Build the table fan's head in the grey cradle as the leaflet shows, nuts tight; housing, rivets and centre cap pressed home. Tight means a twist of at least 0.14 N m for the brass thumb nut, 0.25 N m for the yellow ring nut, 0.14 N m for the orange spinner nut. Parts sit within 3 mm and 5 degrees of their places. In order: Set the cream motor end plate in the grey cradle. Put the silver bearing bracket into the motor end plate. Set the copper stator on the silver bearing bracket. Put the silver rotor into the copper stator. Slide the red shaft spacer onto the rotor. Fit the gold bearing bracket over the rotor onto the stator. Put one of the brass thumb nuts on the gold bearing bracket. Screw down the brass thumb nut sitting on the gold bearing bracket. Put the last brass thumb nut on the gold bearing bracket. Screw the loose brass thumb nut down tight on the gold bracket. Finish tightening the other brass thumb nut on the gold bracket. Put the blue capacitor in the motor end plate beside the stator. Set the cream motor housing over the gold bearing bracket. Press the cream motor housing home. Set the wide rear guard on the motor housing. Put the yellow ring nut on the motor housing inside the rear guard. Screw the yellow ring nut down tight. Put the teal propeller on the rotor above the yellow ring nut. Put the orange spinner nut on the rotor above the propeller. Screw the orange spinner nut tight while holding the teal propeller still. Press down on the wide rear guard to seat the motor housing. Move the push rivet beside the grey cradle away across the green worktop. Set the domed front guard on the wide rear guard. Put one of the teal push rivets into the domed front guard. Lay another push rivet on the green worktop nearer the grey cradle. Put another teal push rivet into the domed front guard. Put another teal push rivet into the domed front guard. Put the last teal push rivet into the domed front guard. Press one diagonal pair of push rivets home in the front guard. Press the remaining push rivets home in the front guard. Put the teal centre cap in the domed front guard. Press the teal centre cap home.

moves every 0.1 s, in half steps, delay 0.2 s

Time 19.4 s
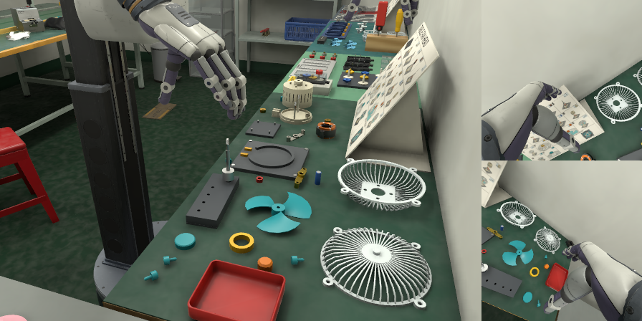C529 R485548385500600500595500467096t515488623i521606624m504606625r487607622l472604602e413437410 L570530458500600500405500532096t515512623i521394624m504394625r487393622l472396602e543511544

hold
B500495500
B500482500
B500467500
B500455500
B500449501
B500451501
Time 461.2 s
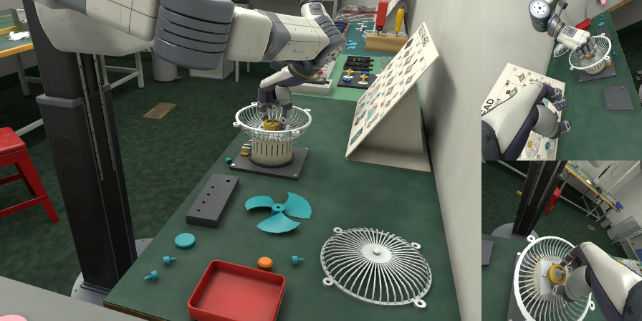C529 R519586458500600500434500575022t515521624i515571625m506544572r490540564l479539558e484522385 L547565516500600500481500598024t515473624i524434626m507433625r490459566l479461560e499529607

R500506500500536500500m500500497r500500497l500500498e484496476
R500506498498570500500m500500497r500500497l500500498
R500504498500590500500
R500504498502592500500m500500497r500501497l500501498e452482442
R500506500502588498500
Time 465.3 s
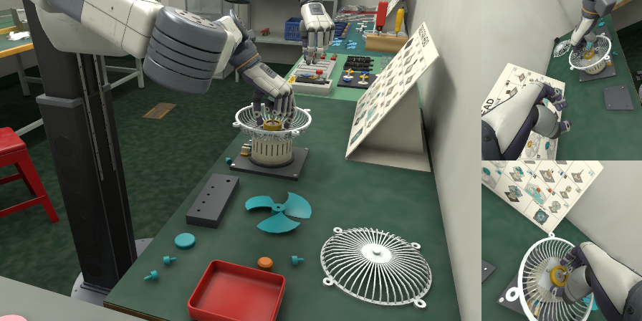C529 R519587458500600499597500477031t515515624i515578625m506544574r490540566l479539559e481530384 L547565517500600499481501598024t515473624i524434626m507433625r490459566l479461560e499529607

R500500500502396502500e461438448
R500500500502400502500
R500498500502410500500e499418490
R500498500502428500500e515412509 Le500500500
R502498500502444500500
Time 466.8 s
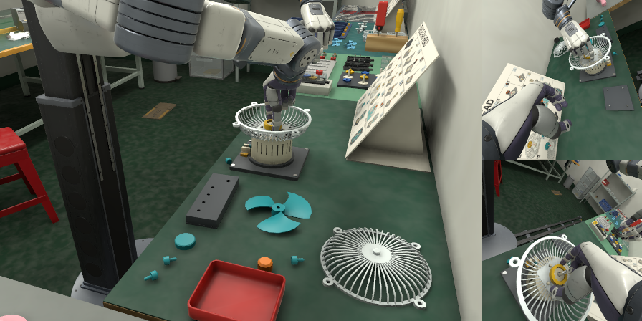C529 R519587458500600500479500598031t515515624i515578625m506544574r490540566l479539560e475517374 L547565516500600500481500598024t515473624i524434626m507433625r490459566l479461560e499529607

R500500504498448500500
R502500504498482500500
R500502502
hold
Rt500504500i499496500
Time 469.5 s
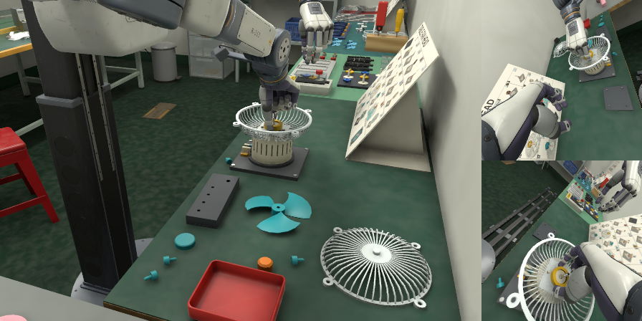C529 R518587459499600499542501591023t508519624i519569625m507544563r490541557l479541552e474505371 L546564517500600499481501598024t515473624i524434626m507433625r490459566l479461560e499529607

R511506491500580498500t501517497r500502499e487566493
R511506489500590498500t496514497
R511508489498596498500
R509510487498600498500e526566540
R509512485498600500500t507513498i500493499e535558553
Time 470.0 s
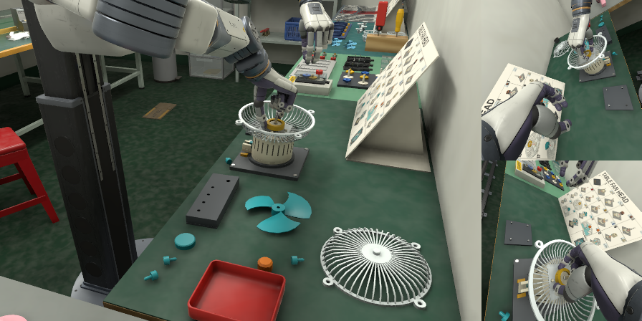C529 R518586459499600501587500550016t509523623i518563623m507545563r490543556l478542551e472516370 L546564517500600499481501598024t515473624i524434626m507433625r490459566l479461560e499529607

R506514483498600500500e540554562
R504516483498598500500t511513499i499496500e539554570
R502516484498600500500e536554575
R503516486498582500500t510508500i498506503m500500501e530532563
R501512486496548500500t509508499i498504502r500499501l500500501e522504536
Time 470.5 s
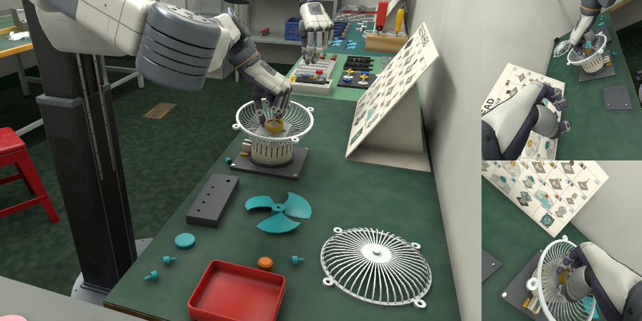C529 R519586459500600501596500470006t505527622i519551621m507545562r490543556l478542551e480530384 L546565517500600499481501598024t515473624i524434626m507433625r490459566l479461560e499529607

R501510486t509505500i498506503m500500502e511490511
Rt509497502i498515505m500499505r500500503l501498502
Rt508486503i497527506m500499504r500498505l501499504
Rt507482503i496531506m500500506r500498508l500498505
Rt509479503i496535506m500500506l500499504
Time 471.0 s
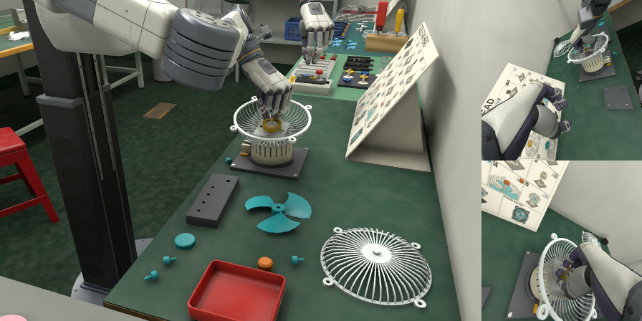C529 R519585459500600501578501438000t507534621i519547619m507544565r490543557l478541552e485531392 L547565517500600499481501598024t515473624i524434626m507433625r490459566l479461560e499529607

R499514488t508481502i495535504m500500506r500499505
Rt505488500i497518499r500500502l501500502
Ri500502500
Rt500494500i501492501l500500502
Ri501490501
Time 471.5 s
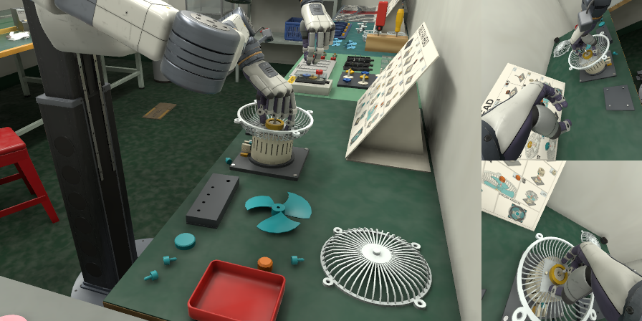C529 R519587457500600500578500437036t518514624i514587625m507544574r490540566l478539557e485532392 L547565516500600500481500598024t515473624i524434626m507433625r490459566l479461560e499529607

Rt499498500i501493500l500500501
Rt498500500
Rt498501501
Rt498502501
Rt498503500
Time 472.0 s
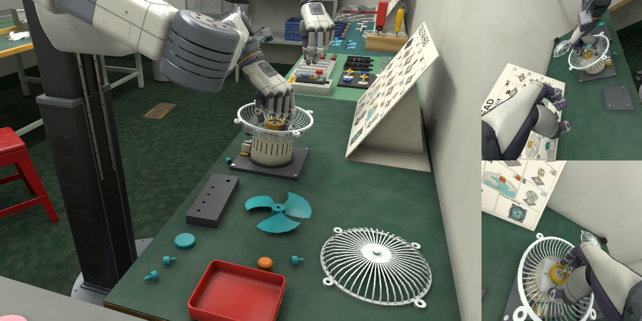C529 R519586457500600500578500437035t517510624i515578625m507544574r490540566l478539559e485532392 L547565516500600500481500598024t515473624i524434626m507433625r490459566l479461560e499529607

Rt498503500
Rt498503500e504492500
R498502500t498504500e508482501
R500498500e508480501
R500494500t498504500e508478501
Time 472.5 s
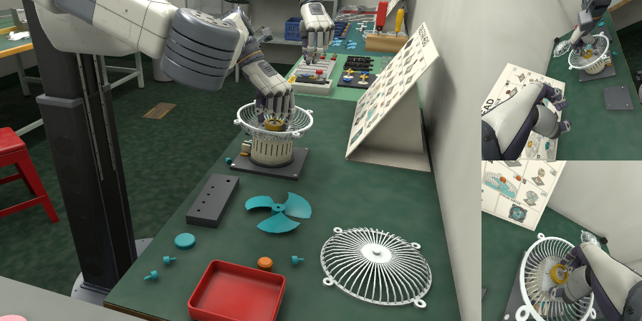C529 R519586457500600500578500437033t516513625i515578625m507544574r490540566l478539559e485531392 L547565517500600500481500598024t515473624i524434626m507433625r490459566l479461560e499529607

R500488500t500502500e508476501
R500482500t501500500e510468501
R500474500e512456501
R500472500e512450501
R500478500e508460499
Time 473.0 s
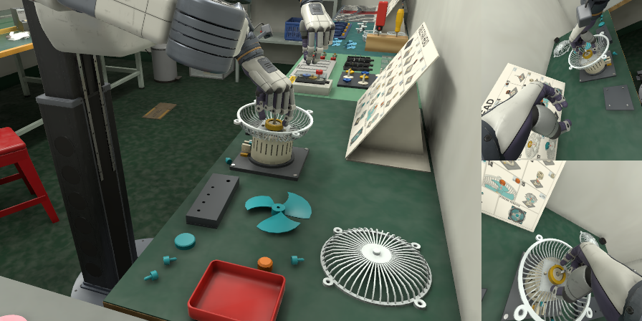C529 R519584457500600500578500437029t514517625i515578625m507544574r490540566l478539559e487525392 L547565516500600500481500598024t515473624i524434626m507433625r490459566l479461560e499529607

R500486500e506470501
hold
R500498500
hold
hold
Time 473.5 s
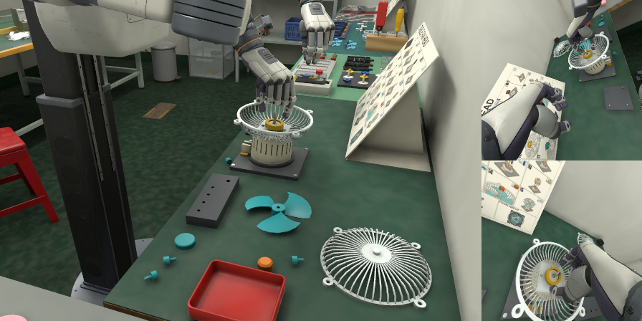C529 R519579457500600500578500437030t515516625i515578625m507544574r490540566l478539559e490516392 L547565517500600500481500598024t515473624i524434626m507433625r490459566l479461560e499529607

R500500500500458500500t500497500i500502500
R500500500500416500500e463464435
R500500498500392500500i500502500e448454419
R498500498502390500500
R498500498502390500500i500501500e438458424
R500500500500392500500
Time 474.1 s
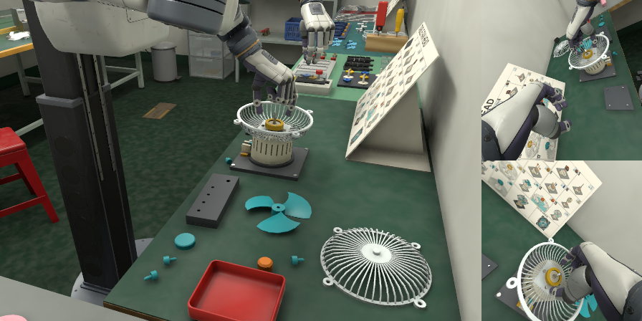C529 R519580457499600499599500488033t515514625i515580625m507544574r490540566l478539559e484510383 L547565516500600499481501598024t515473624i524434626m507433625r490459566l479461560e499529607

R500500500500398500500e465440469
R498500500502404502500
R500498498502420502500
R504496500504440500500e511416529
R504498500502456500500e513440529
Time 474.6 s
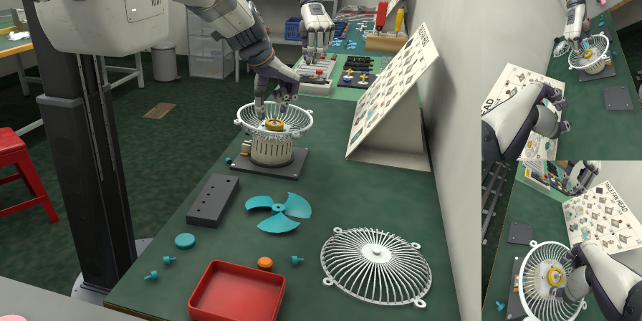C529 R518580457499600499572502570034t515513625i515580625m507544574r490540566l478539559e474497372 L547565516500600500481500598024t515473624i524434626m507433625r490459566l479461560e499529607

R504498500500460500500e507484511
R502500500500460500500
R500500500502456500500e487578467
R498502500500442500500e487618467
R498502498500430500500e494620482 Le500502500
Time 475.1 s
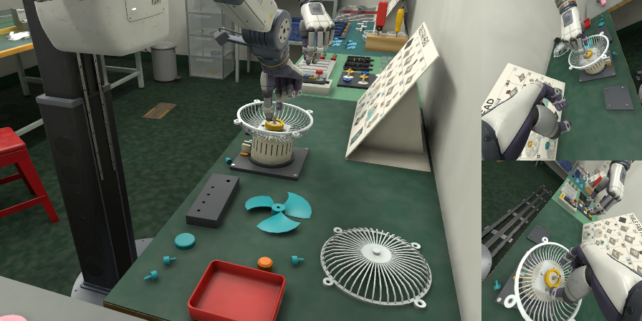C529 R519579457500600499539501592034t515513625i515580625m507544574r490540566l478539559e475488375 L547565517500600499481501598024t515473624i524434626m507433625r490459566l479461560e499529607

R500500498500418502500
R502500500500406502500
R502502504502414502500
R504508502504450504500e530522535
R506512499505484506500e514508517
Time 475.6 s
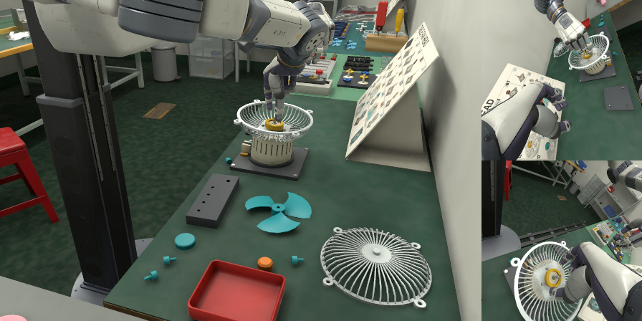C529 R519579457500600500472500596034t515513625i515580625m507544574r490540566l478539559e477511374 L547565516500600500481500598024t515473624i524434626m507433625r490459566l479461560e499529607

R508512497505498508500e509514513
R506510499503500506500e505512508
hold
R502504502500500502500
R500500500
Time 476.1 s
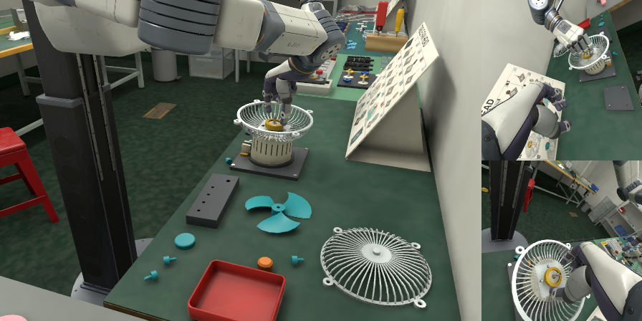C529 R520582457495600503459495591034t515513625i515580625m507544574r490540566l478539559e481516380 L547565516500600500481500598024t515473624i524434626m507433625r490459566l479461560e499529607

hold
hold
hold
R500502500
R500506500
R500510498
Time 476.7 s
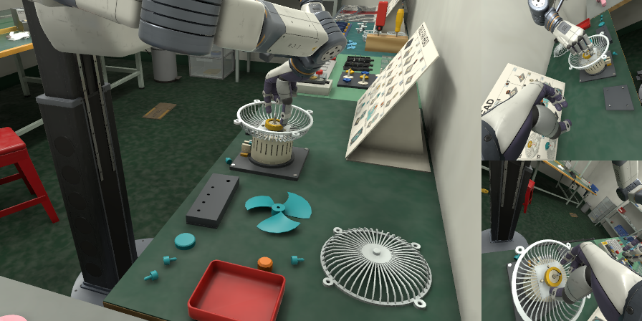C529 R520582457494600504459494591034t515513625i515580625m507544574r490540566l478539559e481516380 L547565516500600500481500598024t515473624i524434626m507433625r490459566l479461560e499529607

R498514498
R498516498
R498516498
R498512498
hold
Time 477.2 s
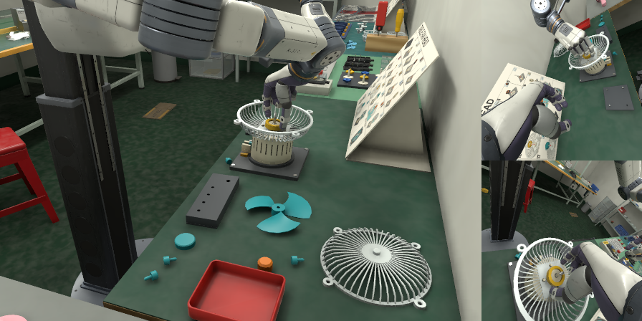C529 R520585457494600504459494591034t515513625i515580625m507544574r490540566l478539559e481518380 L547565516500600500481500598024t515473624i524434626m507433625r490459566l479461560e499529607

R498504500
R500502500
hold
hold
hold
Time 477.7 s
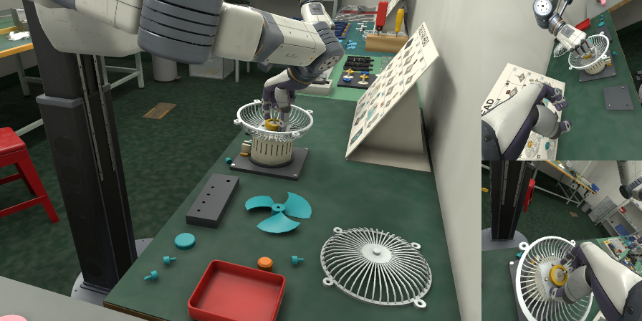C529 R520586457494600504459494591034t515513625i515580625m507544574r490540566l478539559e481519380 L547565517500600500481500598024t515473624i524434626m507433625r490459566l479461560e499529607

Rt500505500i500495500
hold
Rt500505500i500495500
Rt500505500i500495500
Rt500504500i500495500
Rt500504500i500495500
Rt500504499
Rt501514497i501487497m500500498r500500498l501500499
Rt502523494i503478494m500500497r500500497l501500497
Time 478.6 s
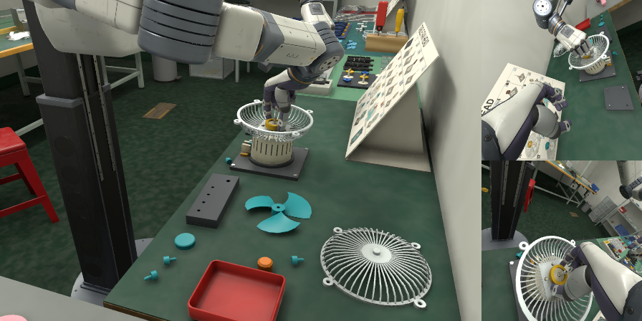C529 R520586457494600504459494591023t515520625i515573626m507544574r490540566l478539559e481519380 L547565516500600500481500598024t515473624i524434626m507433625r490459566l479461560e499529607

Rt502526493i503475493m500500497
Rt502527492i504474492m500500497r500500497
Rm500500497r500500497l500500498
Rm500500497l500500498
Rm500500497r500500497l500501498
hold
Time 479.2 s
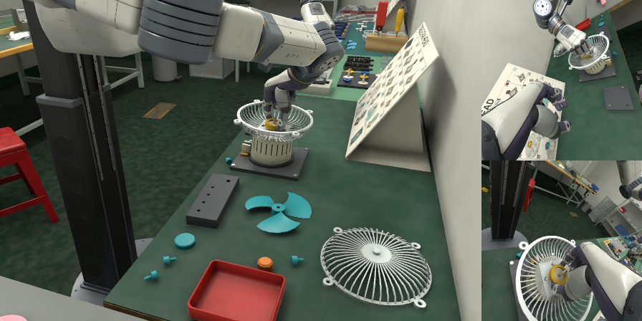C529 R520586457494600504459494591021t515522624i516571625m507544569r490540561l479540555e481519380 L547565516500600500481500598024t515473624i524434626m507433625r490459566l479461560e499529607

R498500500498500498500t502526493m500500497r500501497l500501498
hold
Rm500500497r500501498l500501498
hold
R500498500m500501498r499501499l500501498
R500496500
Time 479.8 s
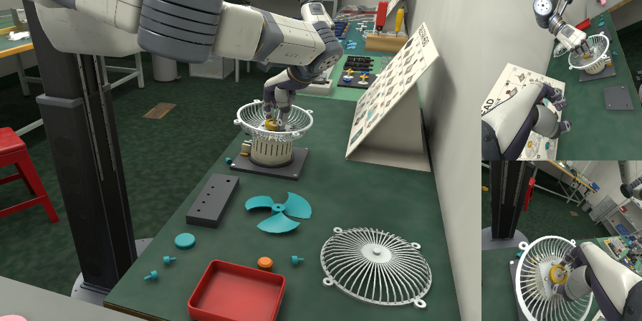C529 R520586457495600503459495591021t515521624i516571625m507544564r490541557l478541552e481518380 L547565516500600500481500598024t515473624i524434626m507433625r490459566l479461560e499529607

R500494500
R500490500r500501499
R498488502
R498488502500498496500
R496492502497496494500
R496494502495496494500
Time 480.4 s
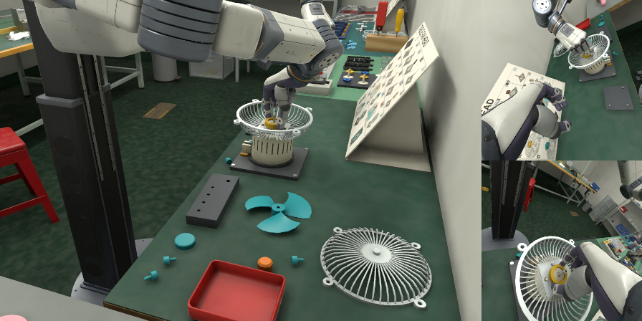C529 R520585457495600503459495591022t514522624i516571625m507545563r490542556l478542550e481518380 L547565516500600500481500598024t515473624i524434626m507433625r490459566l479461560e499529607

R496496504495496494500
R498492504
R498492502500498496500
R498494502
Rt504526492r500501500
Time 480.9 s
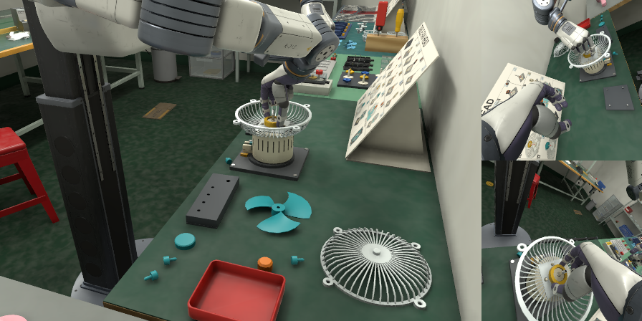C529 R519584458499600500456500590022t514522624i516571625m507545563r490542556l478542550e481516380 L547565516500600500481500598024t515473624i524434626m507433625r490459566l479461560e499529607

hold
hold
hold
R498498500498502502500
R498498500498504502500
